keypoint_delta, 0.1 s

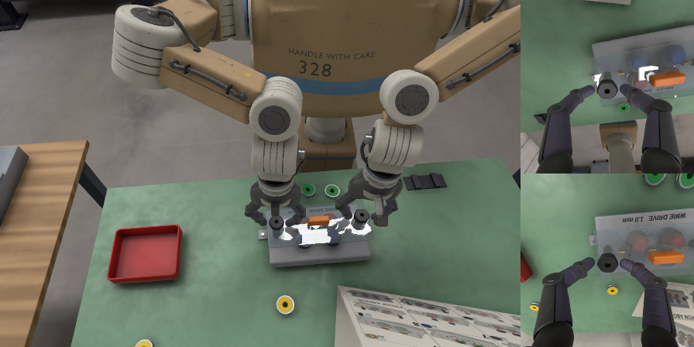R 5 631 310, 0 100 0, 100 0 -6, 37, tips 0 -27 146, 0 27 147. L 185 632 322, 0 100 0, -100 0 6, 38, tips 0 27 146, 0 -27 147. Base. Camera 731, -4 82 56, 100 5 0

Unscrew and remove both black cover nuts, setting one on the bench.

R500500500513501523488501477t500505500i500495500 L500499500513500522487500477t500495500i500505500 B500500500
